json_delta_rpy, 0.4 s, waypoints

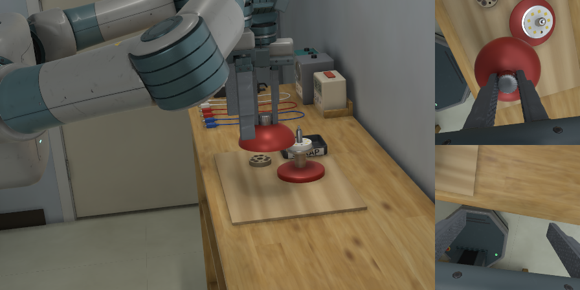R 498 -212 1021, 0 0 -100, 0 -100 0, 128. L 591 42 933, -1 0 -100, 97 -22 -1, 29. Camera 320 -1409 1423, 10 93 -35, 99 -14 -8

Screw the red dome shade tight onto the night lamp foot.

{"right": {"position": {"x": 0.4, "y": 0.5, "z": -0.2}, "rotation": {"roll": -0.1, "pitch": 0.0, "yaw": 0.0}}, "left": {"position": {"x": 83.0, "y": 73.5, "z": 20.3}, "rotation": {"roll": 0.1, "pitch": -0.4, "yaw": 22.7}, "grip": 0.00}}
